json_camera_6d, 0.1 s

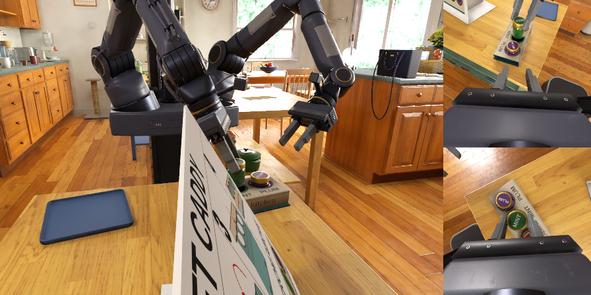R 28 32 648, 45 86 23, -12 32 -94, 42. L 173 -12 753, -63 73 -26, -61 -26 75, 37. Camera 1131, 1 -95 -32
{"right": {"position": [0.028, 0.032, 0.648], "rotation": [0.885, -0.397, -0.244, -0.118, 0.316, -0.941], "gripper": 0.042}, "left": {"position": [0.173, -0.012, 0.753], "rotation": [-0.476, -0.632, -0.612, -0.614, -0.260, 0.745], "gripper": 0.037}}

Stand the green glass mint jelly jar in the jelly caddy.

{"right": {"position": [0.027, 0.036, 0.649], "rotation": [0.885, -0.397, -0.244, -0.118, 0.316, -0.942], "gripper": 0.032}, "left": {"position": [0.173, -0.012, 0.753], "rotation": [-0.476, -0.632, -0.612, -0.614, -0.259, 0.745], "gripper": 0.037}}
